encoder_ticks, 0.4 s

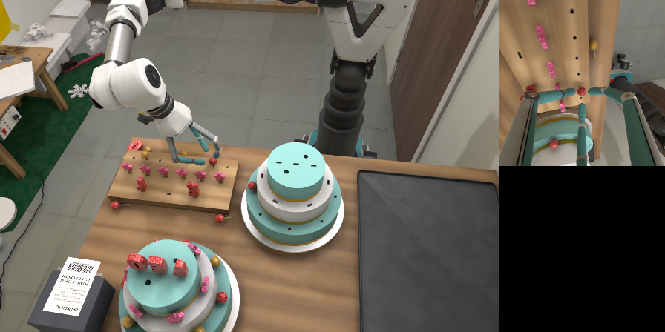R joints 104 69 -102 88 -67 91 47, 491 -328 897, -20 30 -93, -84 44 32, 30, tips 0 -22 200, 18 10 200, -19 11 200. Torso joints 271. Base. Camera 1039 -29 1638, -58 -20 -79, -27 96 -4
3234,2834,885,3051,1284,3085,2587,30,0,-22,200,18,10,200,-19,11,200,271,0,0,2048

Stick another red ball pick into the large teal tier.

3218,2835,882,3060,1279,3064,2588,30,0,-21,200,18,10,200,-19,11,200,271,0,0,2048
